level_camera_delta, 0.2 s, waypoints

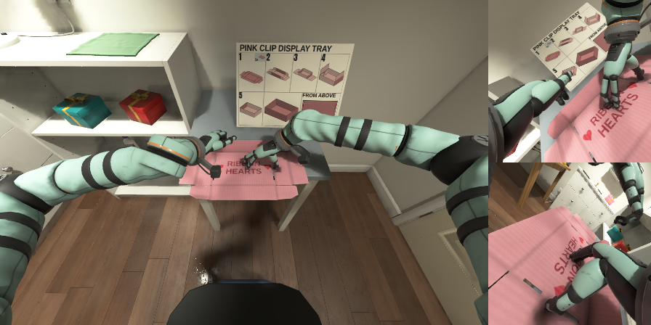R 60 455 331, -2 100 0, -100 -2 4, 81, tips 14 -7 103, 18 89 104, 4 90 105. L -69 370 315, 22 95 21, -20 26 -94, 0, tips 54 -80 67, 19 -68 88, 4 -70 93. Base. Head 0 39. Camera 1267, 0 79 61, 100 0 0

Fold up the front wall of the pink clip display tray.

R502507501500501498488t500501501i500500500m496492502 L500501501500500500500t503504502i500499503m500500500 B500500500
